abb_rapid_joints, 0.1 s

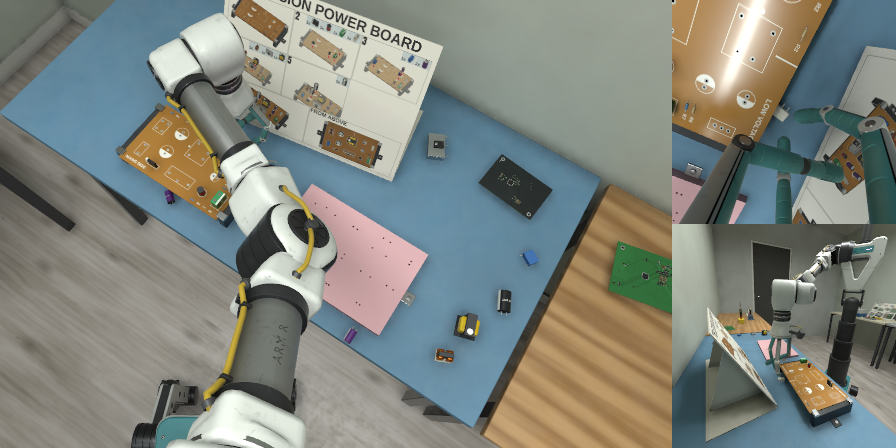R joints 52 10 -56 54 46 -86 70, 682 -126 52, 0 0 -100, 80 -59 0, 49, tips 0 54 154, 17 9 199, -18 10 199. Torso joints 480. Base. Camera 160 -290 983, 34 -3 -94, -1 -100 3
MoveAbsJ [52.4,10.4,-55.5,54.2,45.7,-86.4,70.0], vmax, fine, tool0;
g_MoveTo 49.3;
Set_thumb [0.0,53.6,153.9];
Set_index [16.9,9.5,199.1];
Set_middle [-17.7,9.9,199.5];
Set_torso [479.7];
Set_base [0.0,0.0,0.0];

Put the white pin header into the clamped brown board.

MoveAbsJ [52.4,10.5,-55.5,54.4,45.6,-86.4,70.1], vmax, fine, tool0;
g_MoveTo 55.5;
Set_thumb [0.0,53.7,153.8];
Set_index [20.8,12.4,199.1];
Set_middle [-21.6,11.9,199.5];
Set_base [-0.1,-0.1,0.0];
